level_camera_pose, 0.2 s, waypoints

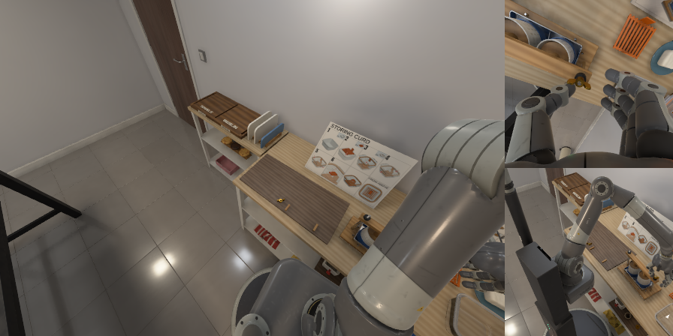R 660 639 78, 0 100 0, 92 0 -39, 50, tips 0 -36 175, 30 36 178, 0 37 178, -30 36 178. Base. Camera 835, 0 79 61, 100 0 0
R665660270500600500592500461050t500500500i500500500m500500500r500500500 B500500500

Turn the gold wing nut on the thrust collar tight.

R668660274500600500593500462054t500496500
